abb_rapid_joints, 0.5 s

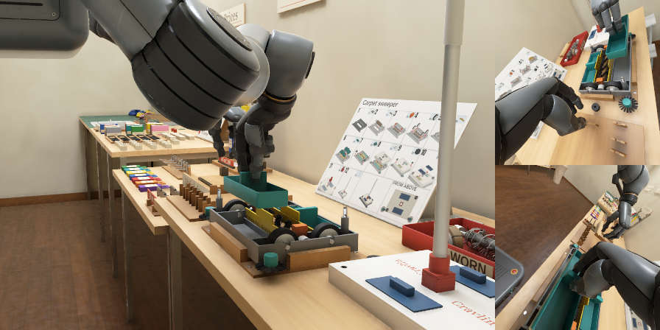R joints 23 43 -48 124 64 -69 -29, 400 -21 971, -1 -2 -100, -4 100 -2, 6, tips 16 35 123, 25 59 124, 6 58 124, -13 42 57. L joints 18 91 -51 128 69 -26 1, 448 260 972, -1 0 -100, -68 73 1, 16, tips 16 -31 124, 25 -63 124, 6 -63 124, -13 -40 66. Torso joints 796. Base. Camera 84 -846 1130, 34 92 -16, 94 -35 0
T_ROB_R: MoveAbsJ [23.2,43.3,-47.7,124.0,64.1,-68.7,-28.9], vmax, fine, tool0;
T_ROB_R: g_MoveTo 6.5;
T_ROB_R: Set_thumb [16.4,35.4,123.3];
T_ROB_R: Set_index [24.6,58.7,124.4];
T_ROB_R: Set_middle [5.6,58.1,124.4];
T_ROB_R: Set_ring [-13.5,42.0,57.1];
T_ROB_L: MoveAbsJ [18.1,91.2,-51.3,128.4,68.9,-26.3,0.8], vmax, fine, tool0;
T_ROB_L: g_MoveTo 15.8;
T_ROB_L: Set_thumb [16.4,-30.5,123.6];
T_ROB_L: Set_index [25.0,-62.9,124.2];
T_ROB_L: Set_middle [5.6,-62.7,124.2];
T_ROB_L: Set_ring [-13.1,-39.8,66.3];
Set_torso [796.5];
Set_base [0.0,0.0,0.0];

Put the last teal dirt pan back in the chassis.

T_ROB_R: MoveAbsJ [25.1,35.6,-54.1,114.8,58.6,-64.4,-29.8], vmax, fine, tool0;
T_ROB_R: g_MoveTo 0.0;
T_ROB_R: Set_thumb [18.7,55.1,115.9];
T_ROB_R: Set_index [23.6,48.0,120.5];
T_ROB_R: Set_middle [5.6,48.5,120.1];
T_ROB_R: Set_ring [-13.2,41.2,57.5];
T_ROB_L: MoveAbsJ [18.1,91.2,-51.3,128.4,69.0,-26.2,0.7], vmax, fine, tool0;
T_ROB_L: g_MoveTo 16.3;
T_ROB_L: Set_thumb [16.3,-30.1,123.6];
T_ROB_L: Set_index [25.3,-63.3,124.8];
T_ROB_L: Set_middle [5.6,-62.4,124.2];
T_ROB_L: Set_ring [-13.2,-40.2,66.0];
